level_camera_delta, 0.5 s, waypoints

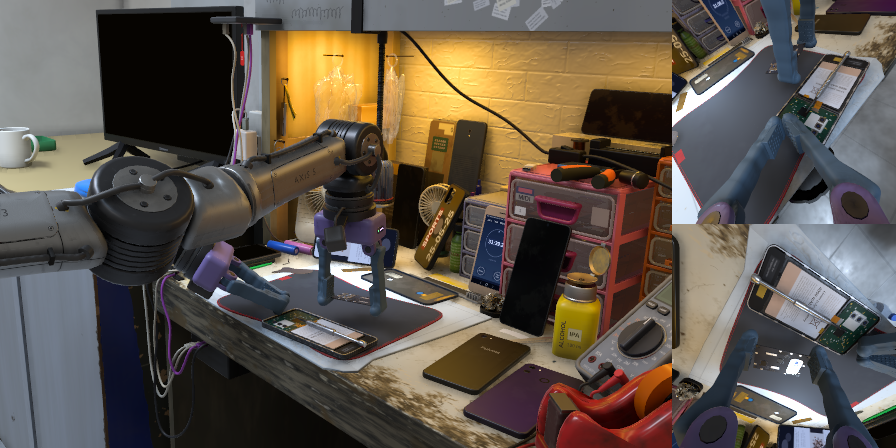R 27 340 888, 5 100 6, -88 1 48, 64. L -75 360 923, 85 52 4, 5 0 -100, 0. Camera 386, 0 26 97, 100 -2 0

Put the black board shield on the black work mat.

R510522504502527499496 L500504500500500501500
